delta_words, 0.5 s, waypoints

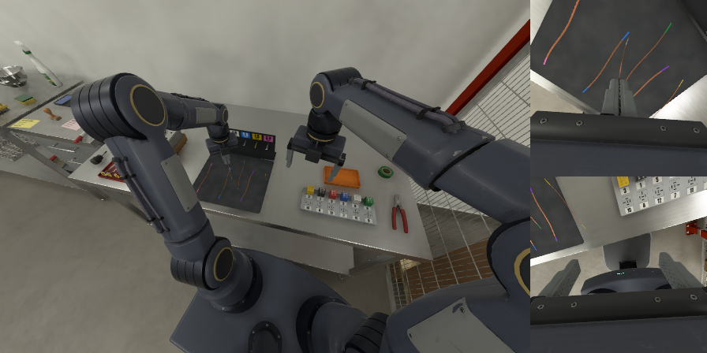R 125 386 311, 0 100 0, 91 0 -42, 110. L -161 559 498, 0 100 0, 92 0 39, 1. Camera 1546, 0 80 60, 100 0 0

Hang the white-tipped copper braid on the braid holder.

R tipaway 0 L left 1 up 8 away 55 ccw 35 open 3
